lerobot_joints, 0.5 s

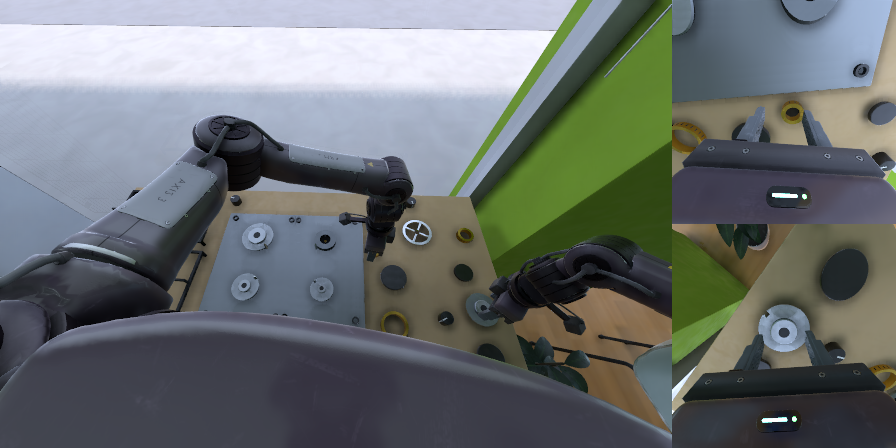R joints 89 84 -119 120 -64 -15 68, 323 -359 915, 0 0 -100, -81 58 0, 59. L joints 82 3 -106 80 -72 -5 75, 435 -44 912, -1 0 -100, 100 -4 -1, 54. Torso joints 836. Base. Head 10 58. Camera 124 8 1532, 52 9 -85, 17 -98 0
{"right_j1.pos": 88.8, "right_j2.pos": 83.7, "right_j3.pos": -118.5, "right_j4.pos": 120.0, "right_j5.pos": -63.6, "right_j6.pos": -14.7, "right_j7.pos": 68.4, "right_grip.pos": 53, "left_j1.pos": 81.6, "left_j2.pos": 2.9, "left_j3.pos": -106.4, "left_j4.pos": 79.5, "left_j5.pos": -72.1, "left_j6.pos": -5.2, "left_j7.pos": 74.5, "left_grip.pos": 49, "t1.pos": 836.2, "forward.pos": 0.0, "left.pos": 0.0, "turn_left.pos": 0.0, "pan.pos": 10.0, "tilt.pos": 58.1}

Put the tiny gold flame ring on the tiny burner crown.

{"right_j1.pos": 88.8, "right_j2.pos": 83.7, "right_j3.pos": -118.5, "right_j4.pos": 120.0, "right_j5.pos": -63.6, "right_j6.pos": -14.7, "right_j7.pos": 68.5, "right_grip.pos": 53, "left_j1.pos": 80.5, "left_j2.pos": 1.8, "left_j3.pos": -106.4, "left_j4.pos": 76.9, "left_j5.pos": -71.9, "left_j6.pos": -5.4, "left_j7.pos": 76.5, "left_grip.pos": 49, "t1.pos": 836.2, "forward.pos": 0.0, "left.pos": 0.1, "turn_left.pos": 0.0, "pan.pos": 10.1, "tilt.pos": 58.1}
